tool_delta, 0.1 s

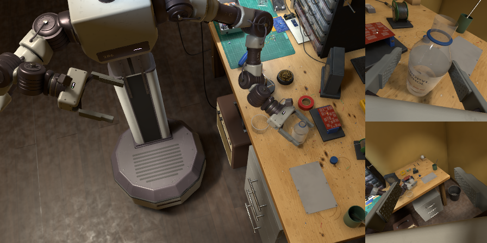R -266 981 639, 94 29 -17, -18 1 -98, 104. L 346 1505 788, 72 32 -61, -64 0 -77, 90. Camera 2459, -7 86 50, 100 8 0

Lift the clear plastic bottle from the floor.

R500500500500500500500 L500500504500500500500
